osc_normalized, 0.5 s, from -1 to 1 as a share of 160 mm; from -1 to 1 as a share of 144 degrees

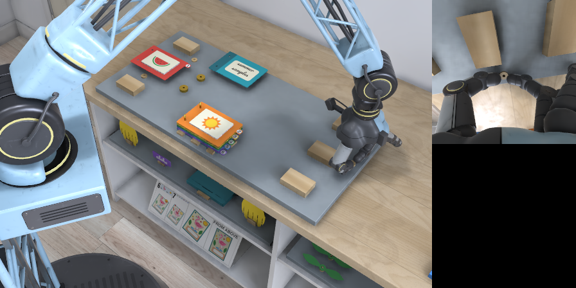R 754 -45 22, 4 1 -100, 94 35 4, 10, tips 0 -18 158, 30 125 157, 0 15 160, -30 125 157. Camera 184 -741 973, 21 66 -72, 95 -31 0

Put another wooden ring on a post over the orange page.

[0.004, 0.003, 0.065, 0.000, 0.000, 0.000, 1.00, 0.000, 0.008, -0.016, 0.000, -0.081, 0.058, 0.000, -0.028, -0.014, 0.000, -0.081, 0.065]
